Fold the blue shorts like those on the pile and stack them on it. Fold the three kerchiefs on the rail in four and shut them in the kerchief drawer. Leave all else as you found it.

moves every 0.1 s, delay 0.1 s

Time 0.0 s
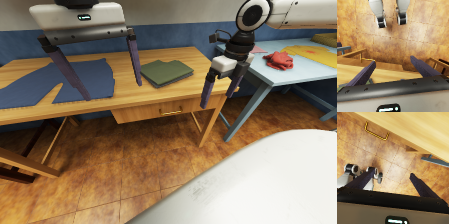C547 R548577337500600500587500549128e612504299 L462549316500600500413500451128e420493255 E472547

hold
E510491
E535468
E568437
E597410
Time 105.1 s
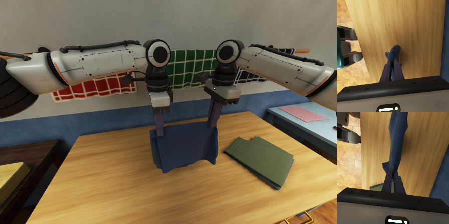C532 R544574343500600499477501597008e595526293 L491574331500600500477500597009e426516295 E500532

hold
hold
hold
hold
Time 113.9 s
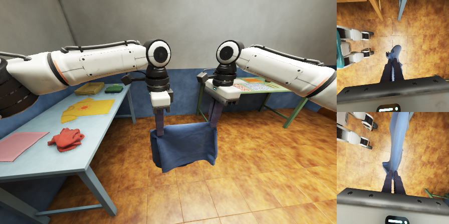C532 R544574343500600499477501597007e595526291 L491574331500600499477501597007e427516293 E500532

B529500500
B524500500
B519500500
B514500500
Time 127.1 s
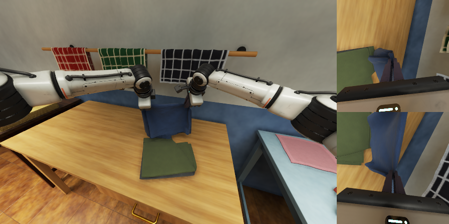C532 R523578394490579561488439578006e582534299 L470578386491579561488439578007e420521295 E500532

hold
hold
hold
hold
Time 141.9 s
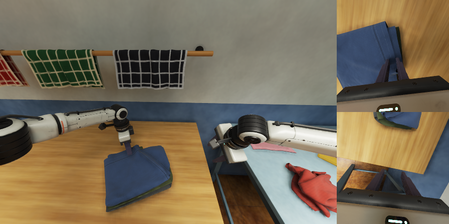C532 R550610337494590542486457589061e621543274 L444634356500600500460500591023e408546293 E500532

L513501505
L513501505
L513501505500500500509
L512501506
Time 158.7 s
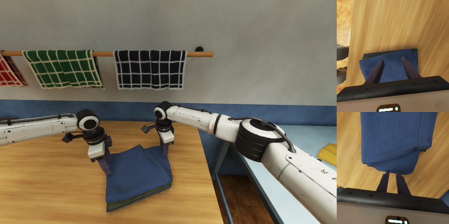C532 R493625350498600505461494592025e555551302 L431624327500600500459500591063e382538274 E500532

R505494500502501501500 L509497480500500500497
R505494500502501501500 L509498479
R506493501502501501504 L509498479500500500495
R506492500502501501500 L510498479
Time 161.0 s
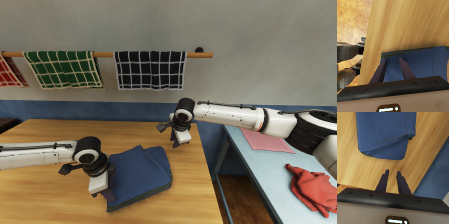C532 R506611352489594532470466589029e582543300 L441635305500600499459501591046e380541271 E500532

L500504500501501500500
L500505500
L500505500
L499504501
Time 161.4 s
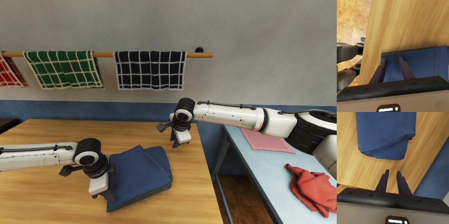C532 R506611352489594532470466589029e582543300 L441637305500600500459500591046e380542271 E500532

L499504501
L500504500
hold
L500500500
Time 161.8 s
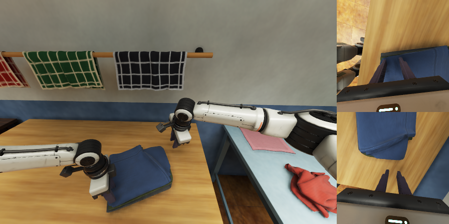C532 R506611352489594532470466589029e582543300 L441638306500600500459500591045e380543271 E500532

hold
hold
hold
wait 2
L499495500
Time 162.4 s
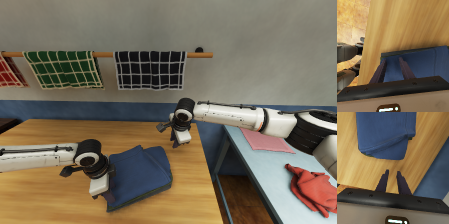C532 R506611352489594532470466589029e582543300 L441637305500600500459500591045e380542271 E500532

L499488500500500500497
L500480501
L501476502500500500490
L502476507
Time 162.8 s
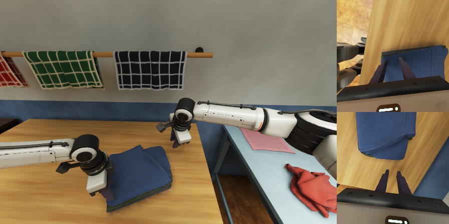C532 R506611352489594532470466589029e582543300 L441631306500600500459500591045e379541270 E500532

L503480513500500500486
L506487520
L507494525
L508497527
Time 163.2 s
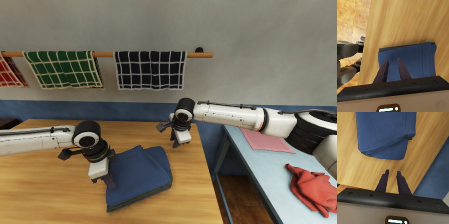C532 R506611352489594532470466589029e582543300 L442623312500600500459500591031e380538272 E500532

L508498527500500500495e517495517
L507498527e518496517
L507498527
L508499527
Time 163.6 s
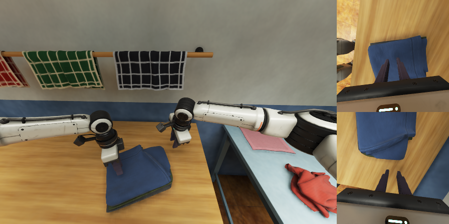C532 R506610352489594532470466589029e582543300 L446622324500600500459500591026e387536279 E500532

L508499527500500500495
L508499527
L507499527
L507499527
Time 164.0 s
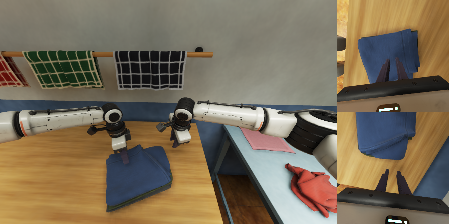C532 R506611352489594532470466589029e582543300 L449622336500600499459501591021e395537286 E500532

L507499527501500500495
L508500527
L508500527e523501512
L507500527e525500512
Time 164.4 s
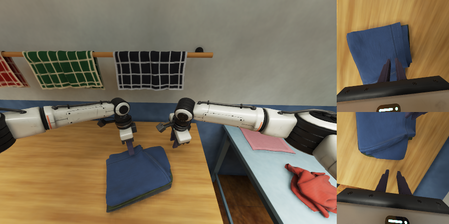C532 R506611352489594532470466589029e582543300 L452622348500600499460501591016e404539291 E500532

L506502527
L506508524
L506515520501500500497
L506522512
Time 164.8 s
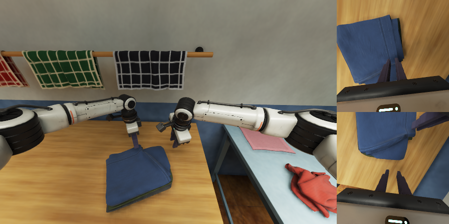C532 R506610352489594532470466589029e582543300 L455624359500600499460501591016e415541296 E500532

L505525506
L502521502
L501515500
L500508500
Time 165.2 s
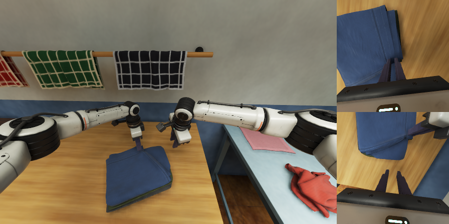C532 R506610352489594532470466589029e582543300 L456633362500600500460500591013e421547298 E500532

L500503500
hold
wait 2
L500501501
L500502501
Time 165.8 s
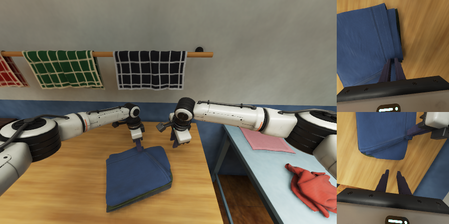C532 R506610352489594532470466589029e582543300 L456635362500600500460500591013e421548298 E500532

L501504500
L500504500
L500504500
L500504500
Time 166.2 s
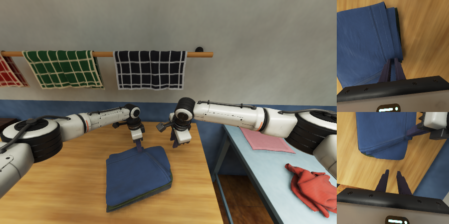C532 R506610352489594532470466589029e582543300 L456636362500600500459500591013e422549298 E500532

L500505499
L501504500
L501503500
L500503500
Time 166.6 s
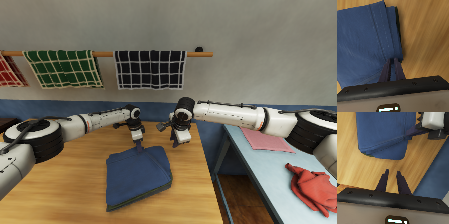C532 R506610352489594532470466589029e582543300 L457637362500600500459500591013e422550298 E500532

L500503500
L500500500
hold
hold
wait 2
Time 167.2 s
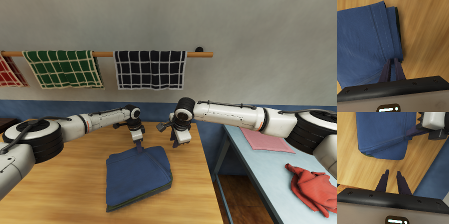C532 R506610352489594532470466589029e582543300 L457637362500600500460500591013e422550298 E500532

hold
L501496500
L501489500
L501480500500499501500
L500475500501499501504
L499473499504501502500
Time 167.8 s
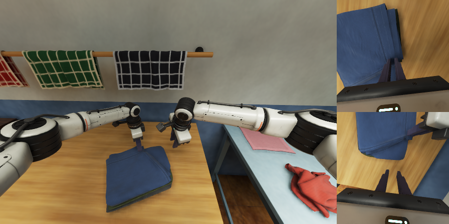C532 R506610352489594532470466589029e582543300 L457632362500600500459500591013e421548298 E500532

L497475497508502503508
L493477493511503504500
L490480488512503505504e469478487
L489485484511503505500e470480485
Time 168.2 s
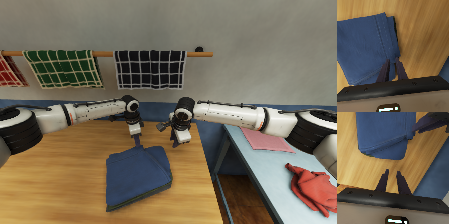C532 R506610352489594532470466589029e582543300 L455621360495599511462488592021e412540295 E500532

L488489481510503504503e474485486
L487492479509503503500
L488494479508502503500
L490496483506501503500
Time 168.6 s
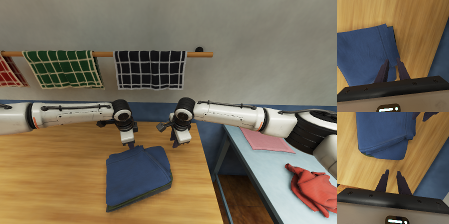C532 R506610352489594532470466589029e582543300 L450615352489595528467470589028e400533288 E500532

L493498487504501502500
L496499493502501501500
L499500498500501500503
L500501500
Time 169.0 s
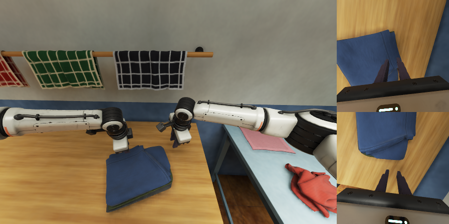C532 R506610352489594532470466589029e582543300 L447614347487593536470462587028e394531284 E500532

hold
hold
hold
hold
R501499504503501501503 L499499505503500501500
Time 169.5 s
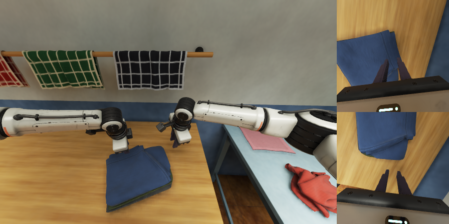C532 R506610352489594532470466589029e582543300 L447614347488593535470463588031e394531284 E500532

R502498507507502502500 L498498510507501502500
R503497511512502502500 L497496514511502503500
R504495514515503503505 L496494517514503503503
R504493514516503503500 L495492519516504503500
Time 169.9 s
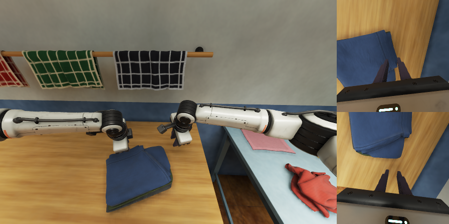C532 R506609355487590541472457586032e584543299 L446613350486589544472454584031e394532284 E500532

R504492514516503503500 L496491519516504504504e497500498
R503492514516503504500 L496490518515503504500
R504492513516503504500 L496489518515503503500
R504490513516504503500 L496490516515504503500
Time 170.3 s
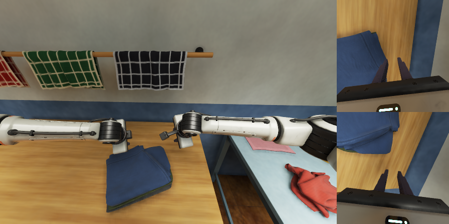C532 R508606361485577563479436574034e589545297 L444610359484575564480434572035e392533283 E500532

R503489512516504503504 L496489516516504503500
R503489511516503503500 L497488515516503503503
R503489511517503504505 L497487514516503504504
R503488511517503504500e501511498 L497486513515503504500
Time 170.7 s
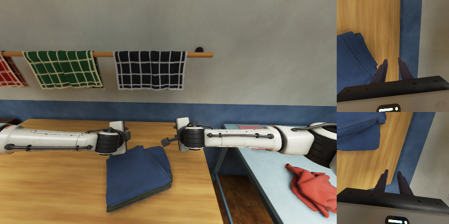C532 R509602366485559580487419557034e592550296 L442605366484557581487418556038e390536282 E500532

R503487510516503503500 L497486513515504503500
R503486510516503503500 L497486512516504503500e497507498
R502487509516504503500 L497485511516503503500e499508500
R503486508517504502500 L498483511516503502503e499508500
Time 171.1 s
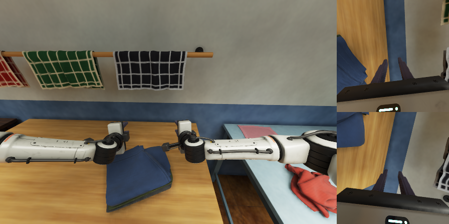C532 R510596371486536592494407536039e592555295 L441599371486536592494407536039e389539281 E500532

R502484507517503501503 L497482510517503501500
R502484507517503501500 L498482509517504501500
R503482507517503501500 L498480509517504501500
R503481506517503500500 L497478508517503501500
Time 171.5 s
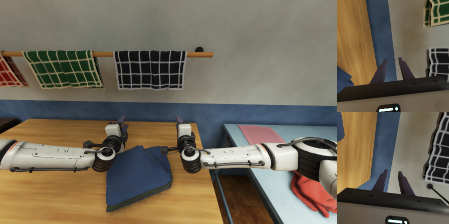C532 R512589374491512599498401512039e589560295 L440591375491512599498401512042e389544281 E500532

R502480505516504500504e488505503 L497478507516503501500
R502481505516504501500 L498478506516504501500
R502480504517503501500 L498478505517504501503e500515498
R502481503517503501500 L499478504517503501500
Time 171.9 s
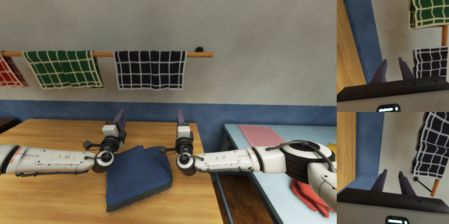C532 R513581377496487599500401487043e584563296 L439582379496487599500401487042e388547280 E500532

R501480503516503501500 L499479502517503501500
R501480502516503500500 L500479500517503501500
R501479502517503500500 L500479499516502500500
R500479501517502499500 L501479499516502499500
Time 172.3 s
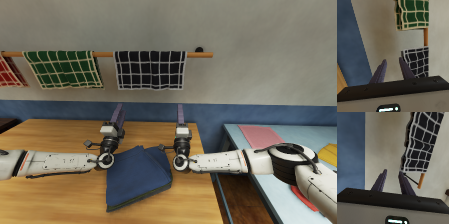C532 R513572378501462593500407462043e579567296 L438572380501462593500407462045e390553281 E500532

R500479500516502499500 L500480499516502499500
R500483500513501500500 L500484499513501500500
R499488500509501500500e489497503 L500488498510501500500
R500494500e495497502
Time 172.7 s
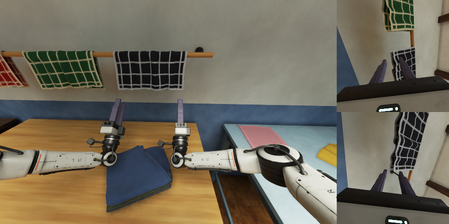C532 R513564378503442581498419442043e572568297 L438564379503442582499418442045e394557283 E500532

R500497500501500500500 L500499500
hold
hold
R500499502 L500498502
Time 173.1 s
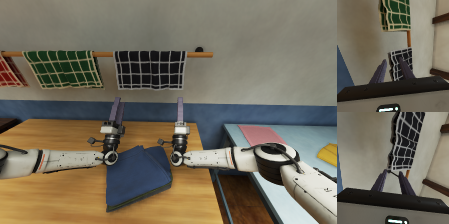C532 R513562378503439579498421439043e571567297 L438562379503439579498421439045e395557284 E500532

R501496504 L499496504
R501493507 L498494507
R501492509 L498493509e503494504
R500491509 L498491510
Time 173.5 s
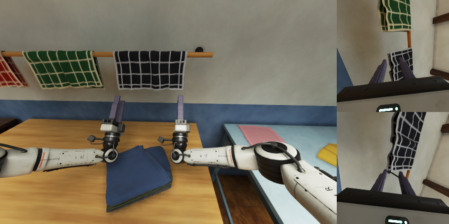C532 R513560381503439579498421439043e571567298 L438560381503439579498421439045e395557284 E500532

R500491509500500499500 L497491510500500499500
R501490509 L497491509
R501490510 L498491509
R501491510 L498491509
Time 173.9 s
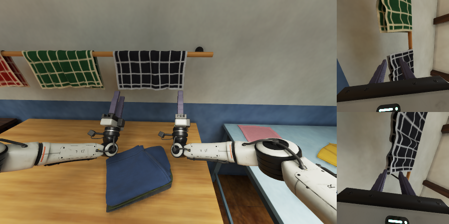C532 R513555385503438579497421439043e571564299 L437556385503439579497421439045e396554285 E500532

R500491509 L499492509
R500491509 L500491509
R501490509 L501490509
R500490508 L501490508
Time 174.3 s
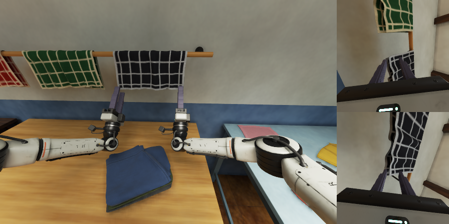C532 R514551389503438579497421438043e570562299 L436552389503439579497421439045e396552286 E500532

R500490507 L500490507
R500490507 L500490507
R500490508e497492502 L500490508
R500492507 L501492507
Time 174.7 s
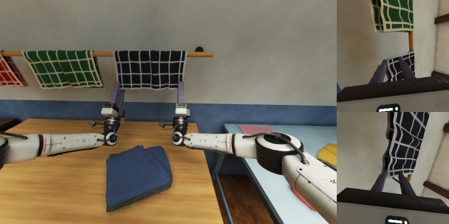C532 R514547392503438579497421439043e570560300 L436548393503439579497421439045e397551287 E500532

R500495505 L501495505
L500498503
hold
hold
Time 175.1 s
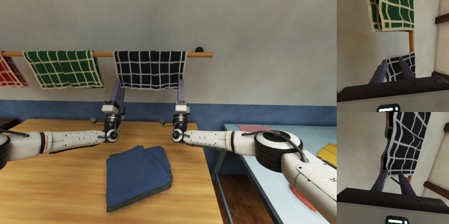C532 R514545394503439579497421439043e569559300 L436546395503439579497421439045e398550287 E500532

hold
hold
hold
hold
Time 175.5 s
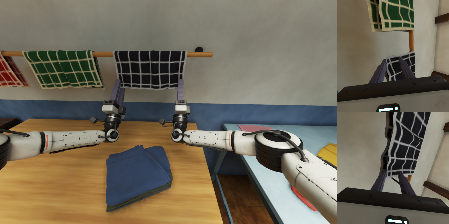C532 R514545394503439579497421439043e569559300 L436546395503439579497421439045e398550287 E500532

hold
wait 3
R500500501500500500497 L500500500501500500495
R500501502500500500489 L500501501501500500487
R500502502 L501502502
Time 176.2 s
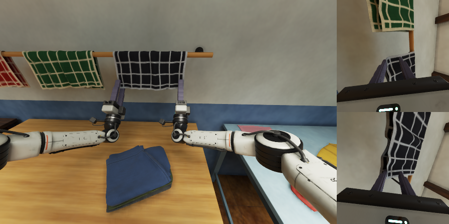C532 R514545394503439579497421439043e569559300 L436546395503438579497421438045e398550288 E500532

R500502502500500500482 L501503502500500500490
R500503502 L500503502
R500503502500500500494 L500503502500500500494
R500503502 L501503503
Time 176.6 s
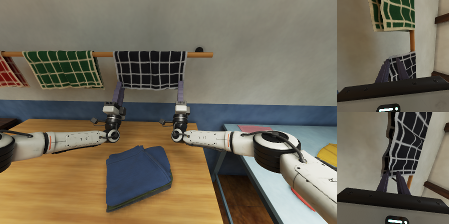C532 R514546395503438579497421439025e568559300 L436547396503438578498422438025e399551288 E500532

R500503502500500500494 L501504503500500500494
R500504503 L500504502
R500503503500500500494 L500503502500501500494
R500503502 L500502502
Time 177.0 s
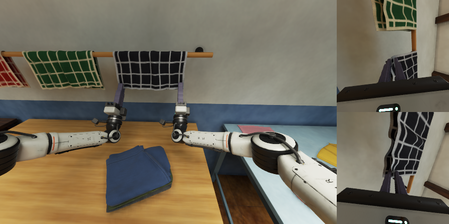C532 R514547396503438579497421438013e567560300 L437549397503438578497422438013e401552289 E500532

R501503502500500500495 L500503502499500500495
R500503502 L500503502
L500502502
R500501501
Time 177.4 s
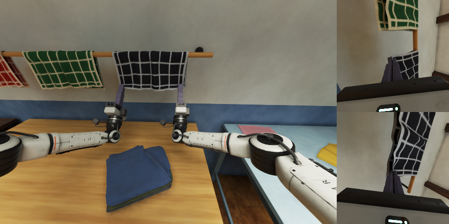C532 R514549397503438579497421438002e566561300 L437550397503438579497421439002e401553289 E500532

hold
hold
hold
hold
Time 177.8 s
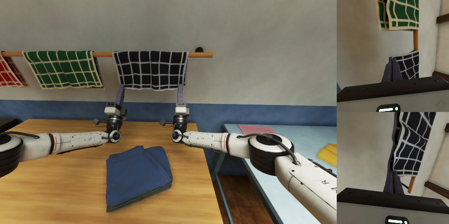C532 R514549397503438579497421438002e565561300 L437550398503439579497421439002e402553289 E500532

hold
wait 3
R500497496499501501500 L500497496499500501500
R500495490497501501500 L499494491498500501500e488487494
R499491484496500500500 L498490485496500500500
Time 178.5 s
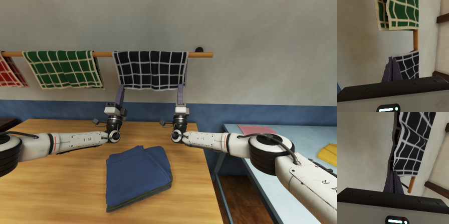C532 R514549396504439579497421439002e566561300 L437550397504439579498421439002e400552288 E500532

R500489480495500500500 L499487482494500500500
R500488478494500501500 L499485481494500500500
R499486479494500501500e519486499 L499484481494500501500
R499486480494500500500e514485500 L499485482494500501500
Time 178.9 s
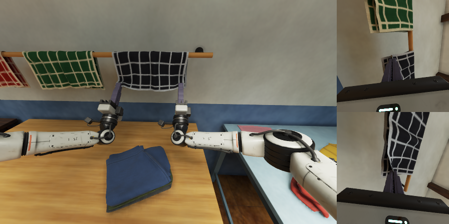C532 R514545388504446584498416446002e575557300 L436545390503446584498416446002e391545283 E500532

R499486481494500500500 L499484483494500500500
R500484481494500501500 L499483483494500500500
R500484482494500501500 L500482483493500501500
R501483483494500501500 L501481484493500501500e487483483
